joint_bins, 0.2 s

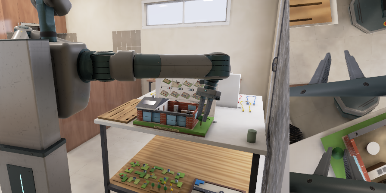R joints 89 81 -101 86 -77 91 44, 446 -606 66, -24 20 -95, 64 77 0, 32. L joints 116 38 -115 122 -77 72 -18, 499 169 178, 0 0 -100, -99 11 0, 39. Torso joints 687. Base. Camera -701 -643 478, 92 29 -25, 29 -96 -2

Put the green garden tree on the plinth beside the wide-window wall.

125 126 126 129 124 125 131 44 128 128 128 128 128 128 128 77 128 128 128 128
